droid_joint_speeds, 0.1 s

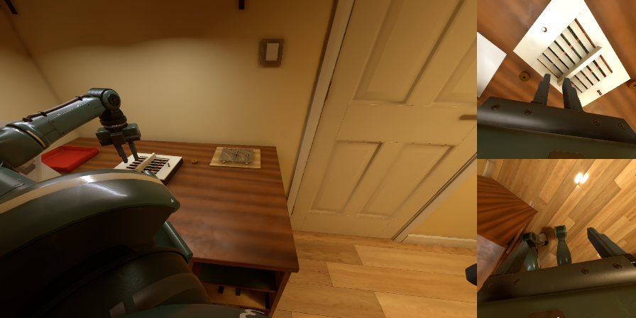R joints 111 45 -89 114 -70 98 -109, 384 -162 167, 0 0 -100, 0 -100 0, 110. L joints 88 118 -80 86 90 -99 37, 156 689 90, -1 0 -100, 94 -35 -1, 24. Torso joints 249. Base. Head 45 34. Camera 92 63 416, 59 58 -56, 71 -71 0

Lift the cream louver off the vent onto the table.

[0.00, 0.00, 0.00, 0.00, 0.00, 0.00, 0.00, 0.00, -0.11, -0.37, 0.11, -0.28, -0.03, -0.01, -1.43, 0.78, 0.000, 0.000, 0.000, 0.00, 0.00, 0.00]
